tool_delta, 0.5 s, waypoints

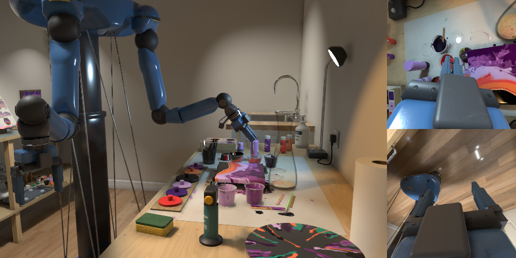R -413 294 791, 0 100 0, -58 0 -81, 94. L 278 266 1436, 62 78 1, -41 34 -85, 9. Base. Camera 426, 0 15 99, 100 1 0

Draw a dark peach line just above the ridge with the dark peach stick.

L513588443509500512491 B500500500
